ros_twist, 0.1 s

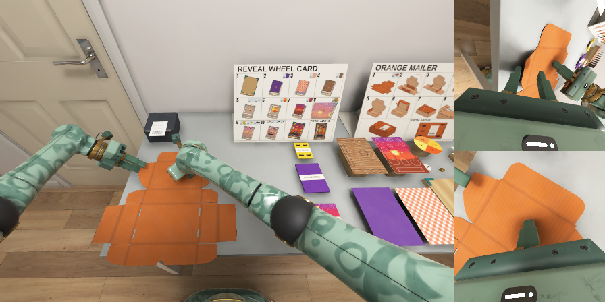R 526 168 17, 36 36 -86, 72 -70 0, 0. L 531 319 33, 1 -71 -71, 1 -71 71, 34. Base. Head 0 51. Camera 151 -1 592, 63 0 -78, 0 -100 0

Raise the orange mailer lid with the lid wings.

right_twist: {linear: {x: 0.000, y: 0.000, z: 0.000}, angular: {x: 0.00, y: 0.00, z: 0.00}}
right_gripper: {position: 0.000}
left_twist: {linear: {x: 0.003, y: -0.043, z: -0.005}, angular: {x: 0.00, y: 0.00, z: 0.00}}
left_gripper: {position: 0.034}
cmd_vel: {linear: {x: 0.000, y: 0.000}, angular: {z: 0.00}}
head: {pan: 0.00, tilt: 0.00}
